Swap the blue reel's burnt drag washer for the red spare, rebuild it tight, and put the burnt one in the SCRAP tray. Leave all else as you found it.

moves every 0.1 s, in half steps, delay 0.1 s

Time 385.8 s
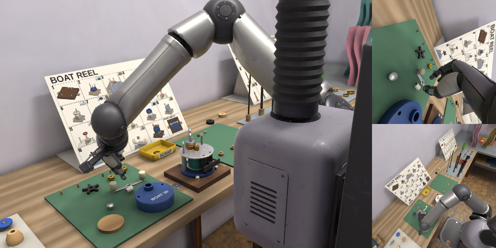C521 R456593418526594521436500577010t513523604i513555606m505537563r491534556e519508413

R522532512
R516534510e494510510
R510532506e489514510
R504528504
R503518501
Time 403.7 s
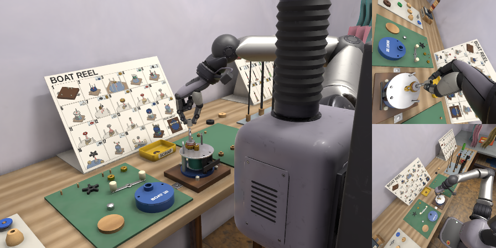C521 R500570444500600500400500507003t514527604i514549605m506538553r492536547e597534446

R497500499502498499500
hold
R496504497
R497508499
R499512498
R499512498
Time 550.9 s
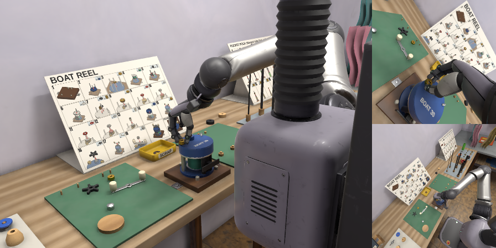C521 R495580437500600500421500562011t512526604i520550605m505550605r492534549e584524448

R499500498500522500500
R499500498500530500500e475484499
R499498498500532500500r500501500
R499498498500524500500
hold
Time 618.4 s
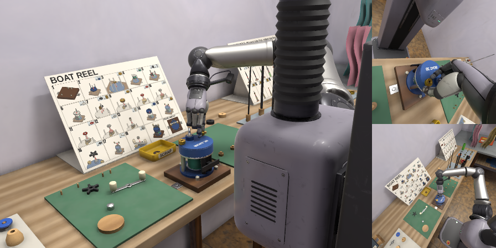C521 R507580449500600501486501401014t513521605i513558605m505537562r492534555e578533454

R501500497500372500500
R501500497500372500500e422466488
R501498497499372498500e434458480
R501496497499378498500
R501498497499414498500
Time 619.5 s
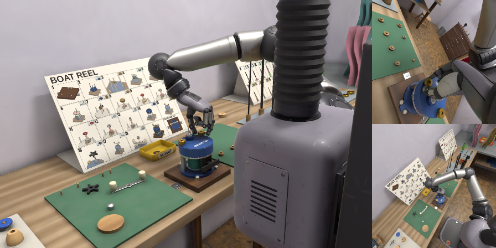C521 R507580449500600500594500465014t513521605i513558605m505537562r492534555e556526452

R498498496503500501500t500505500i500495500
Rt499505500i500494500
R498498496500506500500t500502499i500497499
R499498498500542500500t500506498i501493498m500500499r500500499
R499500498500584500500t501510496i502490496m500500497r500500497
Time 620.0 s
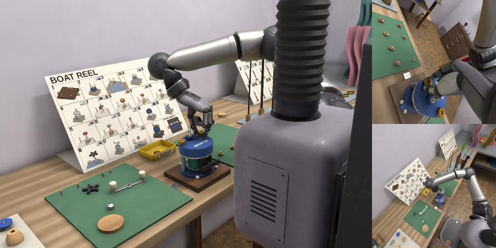C521 R507580449500600501593500464007t513525605i513553606m505537562r492534555e556526452

R497498499500614500500t501511496i502489496
R497498499500626500500t501511497m500500497
R497498499500628500500t502511497m500500497r500500498
R499498498500628500500r500500498
R499498498501628502500m500500497r500500498
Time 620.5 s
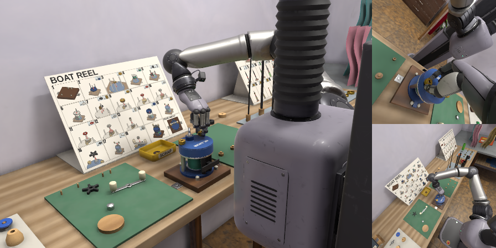C521 R507580449500600501541501409005t512527604i513552605m505537558r492534552e565527452

R499498498499628503500e605520490
R499498498499628503500m500500498r500500498
R499498498498628501500m500500498
R499498498498628501500
R499498498498628501500m500500498r500501498e593544471
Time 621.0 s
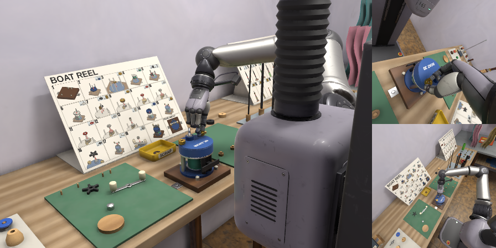C521 R507580449500600501448501415005t512526604i513551605m505537555r492534549e587530450

R499498498498628501500e583568478
R498498496498628501500e563578486
R499498498501628502500e541572493
R499496498501630502500t504511497i501490497m500501499r499501499
R498496501501630502500
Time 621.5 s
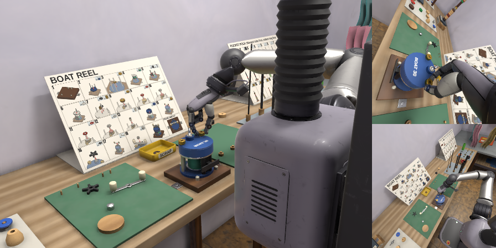C521 R507581449501600500400501494005t511526604i513551605m505537553r492535547e603543446

R498496501501630502500
R500498500503630501500e444416508
R500498500502630499500
R499498498502630499500
R499498498504624498500e385396498
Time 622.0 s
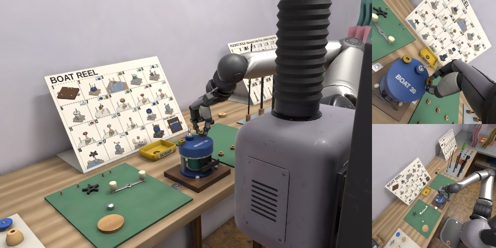C521 R507580449500600499439501579006t512527604i513552605m505538552r491536547e596532446

R499498498504588498500
R497498499504546498500
hold
hold
hold
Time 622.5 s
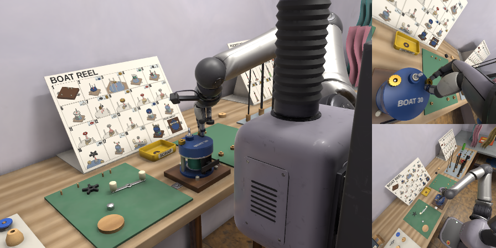C521 R507580449499600500492500600006t512526604i513552605m505538552r491536547e581519446

Rt503509498i501492498
Rt501503499i500497499
R499498498t500499500i500501500
Rt500498500i500502500
R499498498t500497500i500503500
Rt500497500i500503500
Ri500503500
Rm500499504r500499504
R499500498500494500500m500499505r500499505
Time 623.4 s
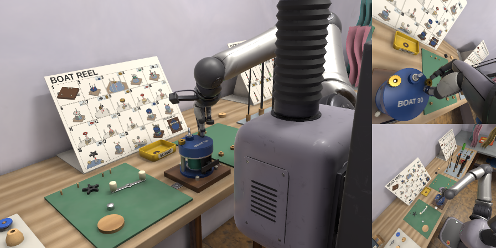C521 R507580449500600501492499600012t512522604i513556605m505538552r491536547e580519446

R499500498500458500500i500501500r500500506
R497500499500416500500r501499505
R500498500500386500500m500498504r501499504
R500498500500374500500
R497498499500372500500m500499503
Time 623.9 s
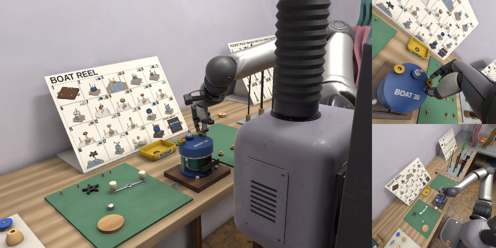C521 R507580449500600500454500589013t512522604i513558605m505536558r492534554e592527446

R495498498502370499500t501499500m500500502
R496498500503370501500m500501501
R497500499501370502500m500501501
R498500501501372502500m500501501
R497498499501372502500e464478518
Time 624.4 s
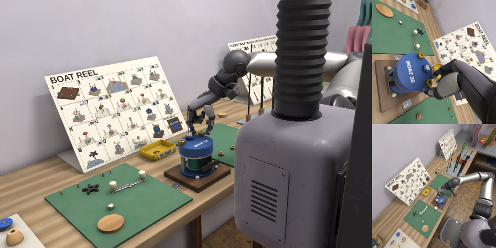C521 R507580449501600500401501512013t513521604i513558605m505536561r492534555e604544446

R496498497501372502500m500501501
R496498497498370501500
R496498497498370501500e412464533
R496498496498370501500
R497498495498370501500
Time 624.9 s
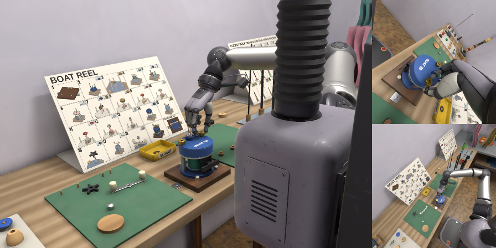C521 R507580449501600501433501425014t513521604i513557605m506537562r492534555e591537451

R498498496500370500500
R498498496500370500500
R500498496500372500500
R500498496500372500500
R501498497500372500500e424468487
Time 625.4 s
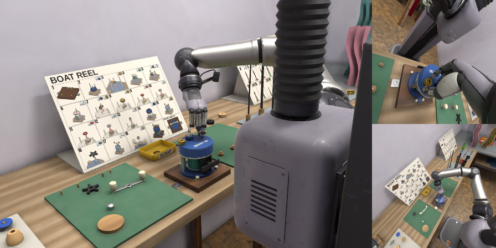C521 R507580449500600501525501403014t513521604i513557605m506537562r492534555e569532455

R501498497500372500500e435460481
R501498497501378497500
R501498497501414497500
hold
hold
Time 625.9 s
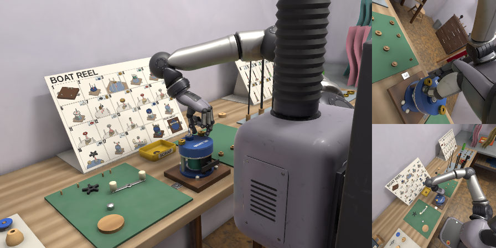C521 R507580448500600501592500460014t513521604i513557605m506537562r492534555e556526452

hold
hold
Rt500504500i500496500
R499500498498500501500t500505500i500495500
Ri500495500
R499500498500506500500t499504500i500495500
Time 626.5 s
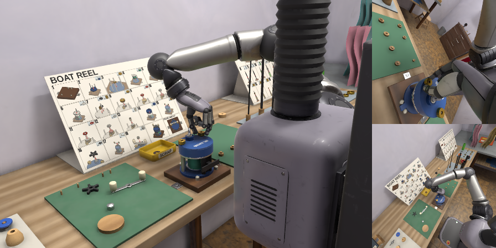C521 R507580449500600500594500465009t513524604i513554605m506537562r492534555e556525452

R499498498500544500500t500504500i500499500
R499498498501584502500t500501499i500497499
R499498498501614502500t501505499i501493498m500500499r500500499
R499498498500626500500t502509497i502489496m500500497r500500497
R497498499499628498500t502511497i502488496
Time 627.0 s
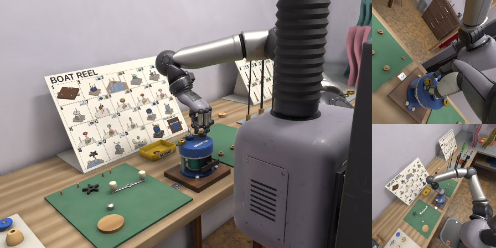C521 R507580449499600501566501425006t512526604i513552605m506537562r492534555e560526452

R497498499498630501500t502511497m500500497
R498498501500628500500m500500497r500500498e597518496
R500498500500630500500r500500498
R500498500498628501500t503511497m500500497r500500498
R499498498498628501500
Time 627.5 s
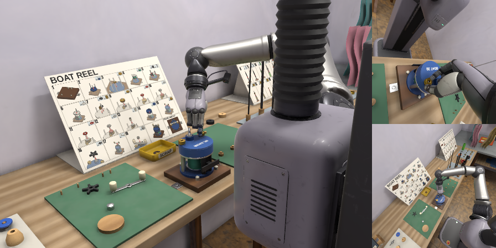C521 R507580449501600501475501403005t512527604i513551605m506537557r492534551e577529452

R499498498499628503500m500500498r500500498
R499498498501628502500m500500498e596542469
R500498496501628502500e584566476
R500498496501628502500m500500498r500501498e563576484
R498498496501628502500e545570491
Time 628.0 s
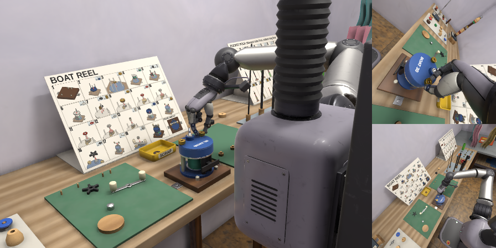C521 R507581449501600500406501466005t512526604i513551605m506537554r492534549e599536447

R498498496501630502500
R499498498501630502500
R498496496502630504500t504511497m500501499r499501500e471456505
R497498499504630503500
R496498497503630501500
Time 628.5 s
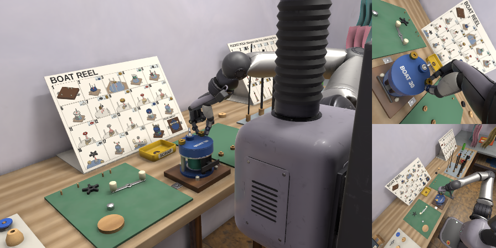C521 R508580449501600499419501558006t511526604i513551605m506538553r492535547e602541446

R499498498503630501500
R499498498504622500500
R499496498504586500500e414432494
hold
R499498498502514499500
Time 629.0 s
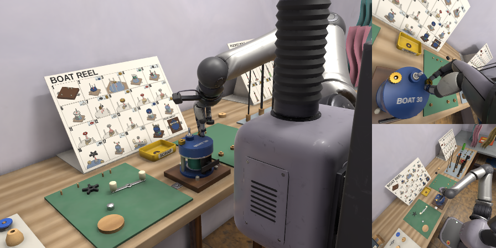C521 R507580449499600500489500599006t512526604i513551605m506538552r491536547e583520445

R499498498
hold
Rt502509497i501492498
Rt501503499i500497499
Rt500499500i500501500
Rt500498500i500502500
Rt500497500i500503500
Rt500497500
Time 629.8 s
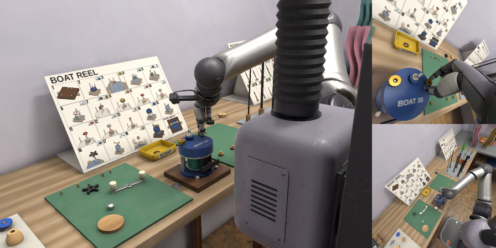C521 R507580449500600500492500600010t513524604i513554605m506538552r491536547e581518446

Ri500502500m500500501r500500501
Ri500502500m500499504r500499504
R499500498500494500500m500498506
R499500498500458500500m500498506r500499505
R497500499500416500500m499500505r501499504
R499500498500386500500m499500504r501499504
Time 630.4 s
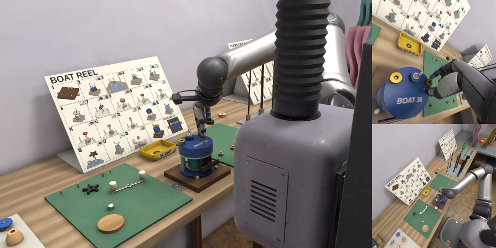C521 R507580449500600500479500598012t513522604i513557605m506536559r491534552e583520446

R500500500500374500500m500500502
R497498499502372499500m500500502
R496498500503372501500
R497498499501372502500
R497498499501372502500
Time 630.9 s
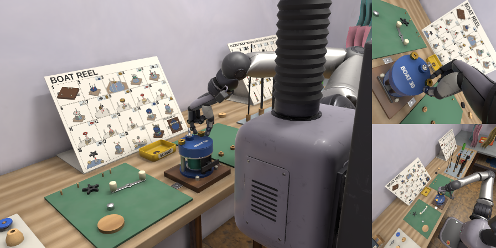C521 R507581449501600500409501541012t513522604i513557605m505536562r492534555e602540446

R497498499501372502500e489506510
R497498499501372502500
R497500499501370502500
R496498497499378503500
R496498496499414503500
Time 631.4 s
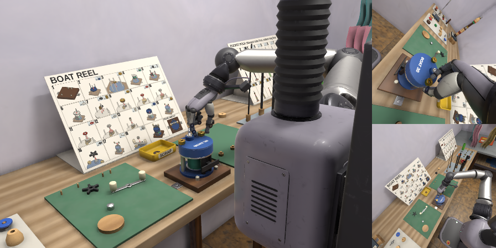C521 R507581449501600501414501448012t513522604i513557605m505536562r492534555e599541448

R496498496499454503500
R499498498
hold
hold
Rt500504500i500496500
R499500498501502497500t500505500
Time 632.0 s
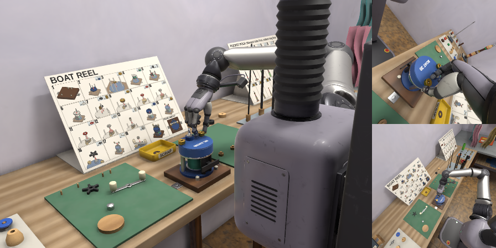C521 R507580449499600500433499426012t513522604i513557605m505536562r492534555e592538451

Rt500505500i500495500
Rt500499500i500495500
Rt500499500i500495500
Rt500505499i500497499
Rt501510497i501493497m500500498r500500498
